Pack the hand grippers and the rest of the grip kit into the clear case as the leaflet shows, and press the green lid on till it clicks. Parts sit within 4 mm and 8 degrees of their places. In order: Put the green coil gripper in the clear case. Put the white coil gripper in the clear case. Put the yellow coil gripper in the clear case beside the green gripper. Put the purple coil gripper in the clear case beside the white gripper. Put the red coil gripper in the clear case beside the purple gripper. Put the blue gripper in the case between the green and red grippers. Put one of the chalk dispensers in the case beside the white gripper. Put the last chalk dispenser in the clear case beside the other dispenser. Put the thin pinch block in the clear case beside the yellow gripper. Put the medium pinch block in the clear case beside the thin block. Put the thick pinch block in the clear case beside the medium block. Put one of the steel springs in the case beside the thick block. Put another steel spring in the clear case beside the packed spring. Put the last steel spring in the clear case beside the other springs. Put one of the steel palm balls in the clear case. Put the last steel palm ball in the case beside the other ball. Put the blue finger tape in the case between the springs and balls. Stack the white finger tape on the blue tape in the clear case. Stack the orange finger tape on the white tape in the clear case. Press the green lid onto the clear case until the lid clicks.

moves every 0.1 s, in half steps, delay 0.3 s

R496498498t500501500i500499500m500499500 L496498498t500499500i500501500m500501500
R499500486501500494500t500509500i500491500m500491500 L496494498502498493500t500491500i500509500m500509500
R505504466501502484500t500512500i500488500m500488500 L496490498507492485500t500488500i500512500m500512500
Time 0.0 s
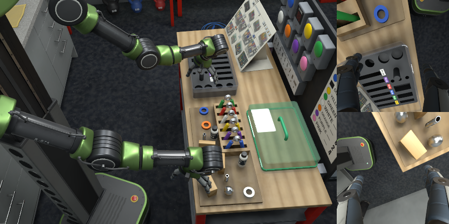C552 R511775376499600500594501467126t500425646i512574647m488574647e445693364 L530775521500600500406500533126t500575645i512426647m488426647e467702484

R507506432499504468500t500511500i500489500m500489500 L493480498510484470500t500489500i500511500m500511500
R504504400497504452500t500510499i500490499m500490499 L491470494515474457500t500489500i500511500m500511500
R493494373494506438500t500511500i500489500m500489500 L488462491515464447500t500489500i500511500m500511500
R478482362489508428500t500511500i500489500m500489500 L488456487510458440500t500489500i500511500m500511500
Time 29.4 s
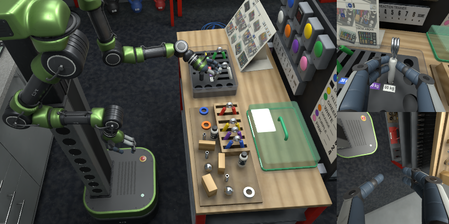C552 R442783420534594500594466500040t500471645i512528646m488528646e354712420 L554781540584552514514504401010t500514644i512486646m488486646e420738531

L500512500
L500512500
L500514500
L497512500
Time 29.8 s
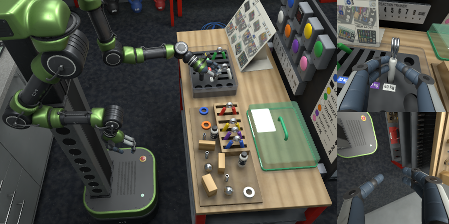C552 R442783420534594500594466500040t500471645i512528646m488528646e354712420 L553783540584552514514503401010t500514644i512486646m488486646e421738531

L497512500
L497512500
L499512498
L500512500
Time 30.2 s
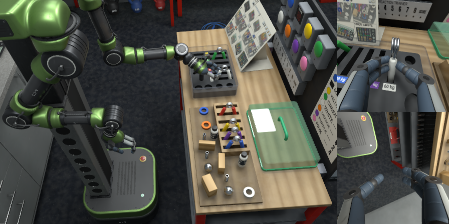C552 R442783420534594500594466500040t500471645i512528646m488528646e354712420 L554785540584552514514504401010t500514644i512486646m488486646e421738532

L499510498
hold
hold
hold
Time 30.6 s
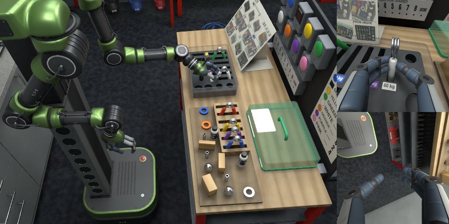C552 R442783420534594500594466500040t500471645i512528646m488528646e354712420 L554788540584552514514503401010t500514644i512486646m488486646e422738532

Lt500487494i500513494m500512495
Lt500495499i500505499m500504499
Lt500501500i500499500m500499500
Lt500502500i500498500m500498500
hold
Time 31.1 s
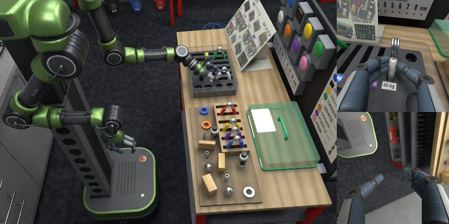C552 R442783420534594500594466500040t500471645i512528646m488528646e354712420 L553788539584552514514504401011t500514644i512486646m488486646e422738532

hold
L497498500
L483490497
L465478493501500502500
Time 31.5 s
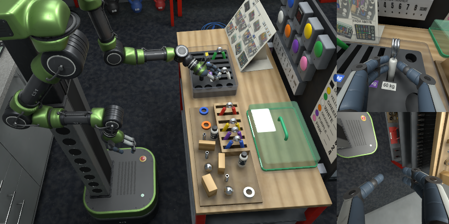C552 R442783420534594500594466500040t500471645i512528646m488528646e354712420 L553788539584552514514504401015t500516645i512484647m488484646e422738532

L444462482499500506500i500499500m500499500
L430450462500502510500t500501500
L425446431499504518500t500502500m500498500
L429448401499504526500t500502501i500499500
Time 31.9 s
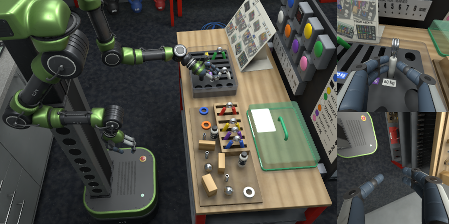C552 R442783420534594500594466500040t500471645i512528646m488528646e354712420 L549785538584553514514504401015t500516645i512484646m488484646e417738531

L446458376499506533500
L462466361499506536500
L482474354497508540500
L497480351495508541500
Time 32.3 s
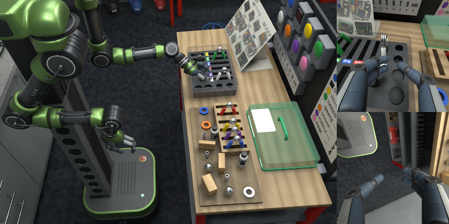C552 R442783420534594500594466500040t500471645i512528646m488528646e354712419 L537777524576563512511505401018t500518645i512483647m488483646e407738530

L511486350496508542500
L523490349496510542500
L533494349496510542500
L541496353494510542500
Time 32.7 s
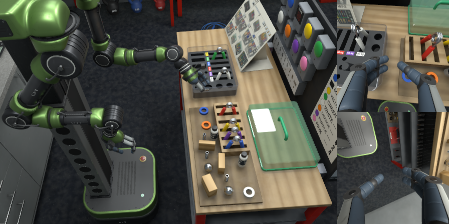C552 R442783420534594500594466500040t500471645i512528646m488528646e354712419 L535774499561579508506506400019t500518646i512482647m488482646e416738529

L550496356493510538500
L558498363493508535500
L558500380494508529500
L556502401497506522500
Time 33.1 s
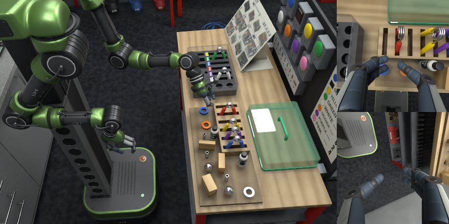C552 R442783420534594500594466500040t500471645i512528646m488528646e354712419 L541774474540591504499504400019t500518646i512482647m488482646e439734520

L545504430495504514500
L533504453
L518504477
L507500490
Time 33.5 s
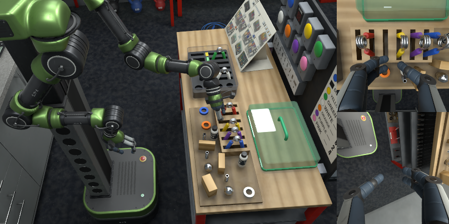C552 R442783420534594500594466500040t500471645i512528646m488528646e354712419 L551774456527596501496502400019t500518646i512482647m488482646e458725509

L500500497500500500500
hold
hold
hold
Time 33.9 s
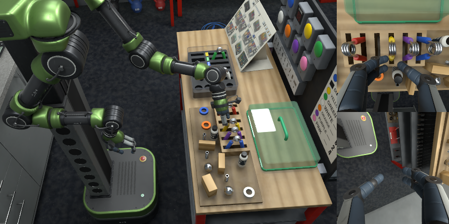C552 R442783420534594500594466500040t500471645i512528646m488528646e354712420 L553775452526597499495501400019t500518646i512482647m488482646e462722507

hold
L497498502
L496498505
hold
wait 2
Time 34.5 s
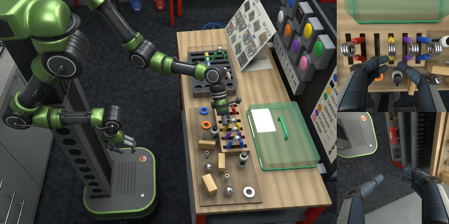C552 R442783420534594500594466500040t500471645i512528646m488528646e354712420 L553775452525597500495501400019t500518646i512482647m488482646e462722507

hold
L503510500498500501500
L507524500
L510536500
L510540500
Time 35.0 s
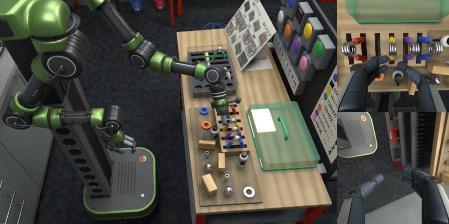C552 R442783420534594500594466500040t500471645i512528646m488528646e354712420 L553775453525597500495501400019t500518646i512482647m488482646e462722507

L507538500
L506530501t500496500i500504500m500503500
L503518500t500495500i500505500m500504500
Lt500495500i500505500
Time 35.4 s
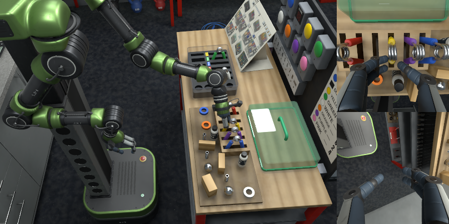C552 R442783420534594500594466500040t500471645i512528646m488528646e354712420 L555782452525597499495500400019t500518646i512482647m488482646e464720507

L498502501t500495500i500505500m500504500
Lt500495500i500500499m500501500
Lt500493497i500506498m500505498
Lt500486493i500512495m500511496
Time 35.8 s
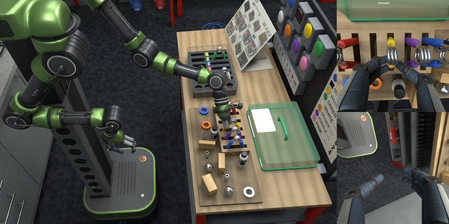C552 R442783420534594500594466500040t500471645i512528646m488528646e354712420 L556784452525597499495500400010t500513646i512486647m488486647e465720506

Lt500481489i500518492m500516493
L498496501
L498478501m500516493
L498456501i500517493
L498434501
